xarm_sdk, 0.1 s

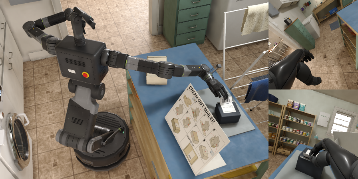R 99 -928 111, -27 -66 -71, -72 -35 60, 0, tips 16 41 123, 23 52 125, 6 54 125, -10 40 62, -21 39 56. L 439 198 151, 5 -9 -99, -86 50 -9, 70, tips 15 -4 124, 21 -89 125, 4 -90 125, -12 -90 121, -27 -90 108. Base. Camera -1140 -841 1412, 63 27 -73, 35 -93 -4
right.set_servo_cartesian([98.6, -928.0, 110.7, 139.8, -22.4, -46.6])
right.set_gripper_position(0)
right.move_thumb(15.6, 41.1, 123.4)
right.move_index(23.2, 52.5, 124.9)
right.move_middle(5.8, 54.1, 124.5)
right.move_ring(-9.5, 40.4, 62.5)
right.move_little(-20.8, 39.1, 56.4)
left.set_servo_cartesian([439.1, 197.5, 150.7, -174.8, -2.7, -120.3])
left.set_gripper_position(620)
left.move_thumb(15.2, -4.4, 124.5)
left.move_index(20.9, -89.3, 125.1)
left.move_middle(3.9, -89.5, 125.5)
left.move_ring(-12.2, -89.6, 121.5)
left.move_little(-27.4, -90.3, 108.3)
base.move(0.0, 0.0, 0.0)

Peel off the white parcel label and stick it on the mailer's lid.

right.set_servo_cartesian([86.0, -933.4, 132.6, 142.8, -23.1, -47.8])
right.move_thumb(14.6, 45.1, 122.3)
right.move_index(22.2, 48.5, 123.9)
right.move_middle(5.8, 53.1, 124.5)
right.move_ring(-9.5, 40.4, 59.5)
right.move_little(-20.0, 39.1, 54.4)
left.set_servo_cartesian([438.8, 197.7, 150.8, -174.7, -2.8, -120.3])
left.move_thumb(15.4, -4.5, 124.5)
left.move_index(20.9, -89.2, 125.1)
left.move_middle(3.8, -90.2, 125.7)
left.move_ring(-12.2, -89.8, 121.4)
